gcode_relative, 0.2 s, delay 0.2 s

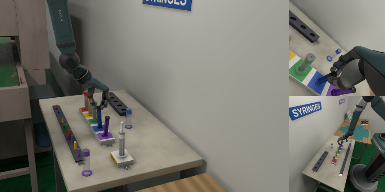R 503 -151 122, 0 0 -100, 93 -36 0, 11, tips 15 32 124, 23 57 125, 6 58 124. Base. Camera -145 -1120 597, 64 69 -34, 74 -67 3

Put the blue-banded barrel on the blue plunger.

G91 G1 X0.5 Y0.7 Z1.8 A0.0 B0.0 C0.0 S0.0
M100 (middle) -0.3 -0.6 -1.1
